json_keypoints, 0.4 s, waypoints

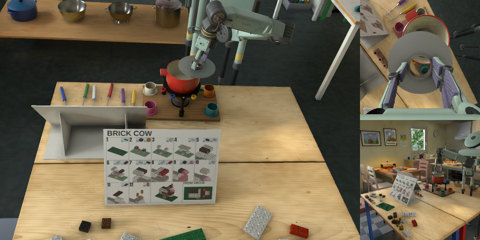R 580 -212 298, -9 -15 -99, -85 52 0, 57. Base. Camera 1750 -464 1139, -69 12 -71, 8 99 9
{"arm": {"points": [590.0, -194.6, 416.7, 612.5, -232.0, 298.5, 547.1, -192.0, 298.3]}, "base": [0.0, 0.0, 0.000]}

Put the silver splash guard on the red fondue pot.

{"arm": {"points": [553.4, -219.2, 387.4, 571.4, -254.8, 269.3, 514.0, -219.5, 269.1]}, "base": [-0.1, -0.2, 0.000]}
